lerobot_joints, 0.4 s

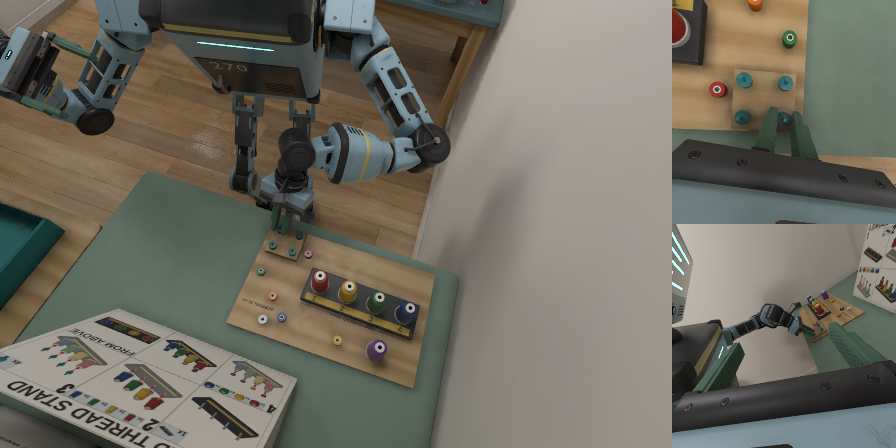R joints 55 33 27 131 -65 87 5, 381 -245 315, 26 96 -11, 89 -28 -36, 110. L joints 88 41 -66 126 -131 88 53, 492 131 39, 43 -17 -89, -37 -93 0, 17. Torso joints 357. Base. Camera 860 259 778, -47 1 -88, -9 99 6
{"right_j1.pos": 55.0, "right_j2.pos": 33.1, "right_j3.pos": 27.1, "right_j4.pos": 130.7, "right_j5.pos": -64.7, "right_j6.pos": 87.4, "right_j7.pos": 4.9, "right_grip.pos": 100, "left_j1.pos": 88.2, "left_j2.pos": 41.4, "left_j3.pos": -65.8, "left_j4.pos": 125.6, "left_j5.pos": -131.3, "left_j6.pos": 88.0, "left_j7.pos": 52.6, "left_grip.pos": 16, "t1.pos": 356.7, "forward.pos": 0.0, "left.pos": 0.0, "turn_left.pos": 0.0}

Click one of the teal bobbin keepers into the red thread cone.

{"right_j1.pos": 55.0, "right_j2.pos": 33.1, "right_j3.pos": 27.1, "right_j4.pos": 130.7, "right_j5.pos": -64.6, "right_j6.pos": 87.4, "right_j7.pos": 4.9, "right_grip.pos": 100, "left_j1.pos": 89.1, "left_j2.pos": 41.3, "left_j3.pos": -65.1, "left_j4.pos": 126.0, "left_j5.pos": -130.1, "left_j6.pos": 89.1, "left_j7.pos": 52.7, "left_grip.pos": 0, "t1.pos": 356.7, "forward.pos": 0.0, "left.pos": 0.1, "turn_left.pos": 0.0}
